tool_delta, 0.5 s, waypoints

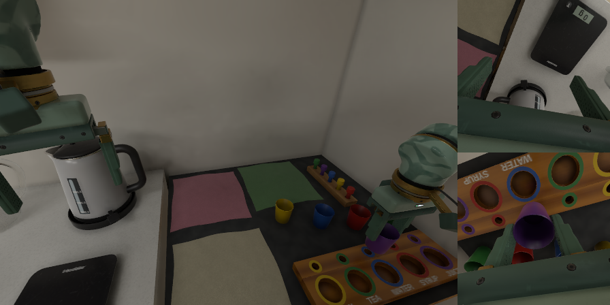R 345 368 284, 0 100 2, -99 0 -17, 50. L -226 180 211, 0 100 0, -88 0 -47, 110. Base. Head -28 30. Camera 1363, 0 50 87, 100 0 0

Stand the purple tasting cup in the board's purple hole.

R511449503500501565497 L500500500 B500500500
